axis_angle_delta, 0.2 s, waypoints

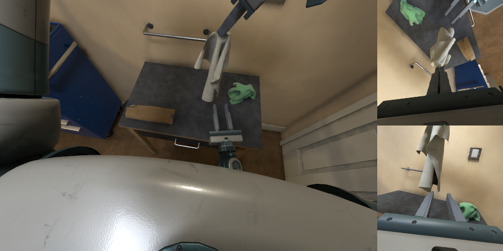R 462 -81 937, 98 20 4, 20 -98 0, 40. L 533 -26 1226, 34 36 -87, -88 46 -16, 2. Base. Camera 113 8 1471, 41 6 -91, 15 -99 0

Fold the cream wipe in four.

left position: 0.0 0.0 0.0; gripper: 0.0
base: 0.0 0.0 0.0
